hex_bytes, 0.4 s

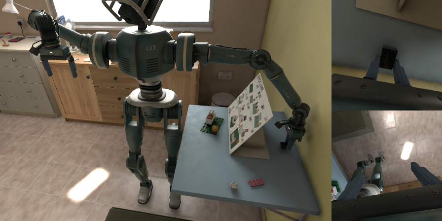R -467 415 884, 0 100 0, -98 0 20, 110. L 582 824 823, -1 100 0, 20 0 98, 30. Base. Camera 862, -3 58 81, 100 4 0

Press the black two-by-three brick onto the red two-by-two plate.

8008008008008008000009C041E5588057F44D9FFF800800800
